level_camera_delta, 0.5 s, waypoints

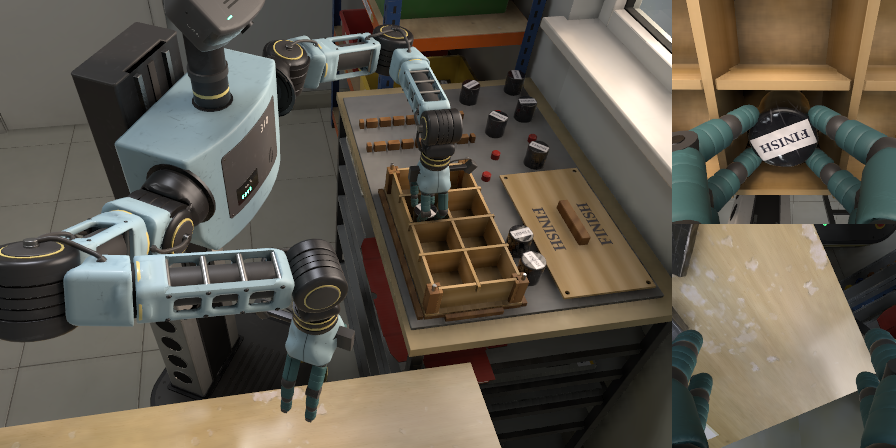R -15 774 441, 0 100 0, 36 0 93, 112, tips 19 -66 131, 19 66 131, -19 66 131, -19 -66 131. L 211 897 901, 0 100 0, 16 0 -99, 33, tips 19 24 130, 19 -25 131, -19 -25 131, -19 25 131. Base. Camera 980, 1 72 69, 100 -2 0

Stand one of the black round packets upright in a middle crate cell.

R500500500 L500500500500500500509t500505500i500496500m500496500r500505500
